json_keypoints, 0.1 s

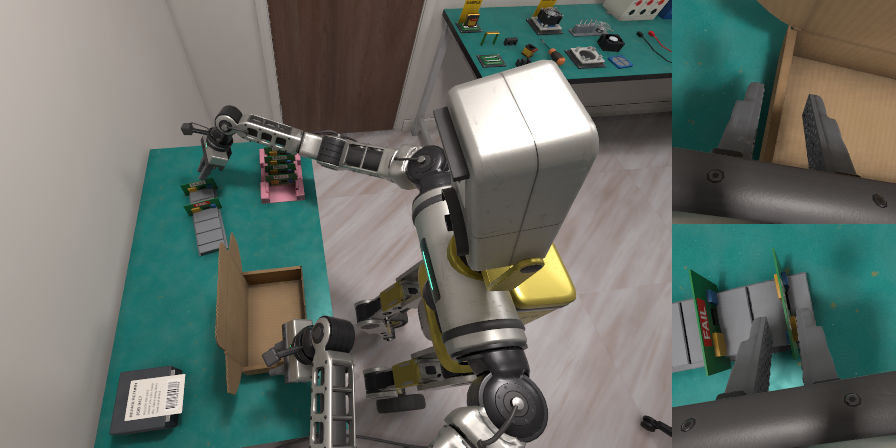R 629 -461 93, 56 14 -82, 24 -97 0, 20. L 412 95 121, 58 2 -82, 4 -100 0, 32. Base. Camera 323 219 894, -8 -51 -86, -99 10 4
{"right": {"points": [562.6, -477.3, 191.6, 624.5, -441.3, 93.1, 634.3, -480.6, 93.2]}, "left": {"points": [343.3, 92.3, 218.6, 413.5, 69.3, 120.6, 411.4, 120.8, 120.6]}, "base": [0.0, 0.0, 0.000]}

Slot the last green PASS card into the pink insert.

{"right": {"points": [562.6, -477.4, 177.1, 624.5, -441.3, 78.6, 634.3, -480.6, 78.7]}, "left": {"points": [343.2, 92.4, 218.4, 413.5, 69.4, 120.5, 411.4, 120.9, 120.4]}, "base": [-0.1, 0.0, 0.000]}
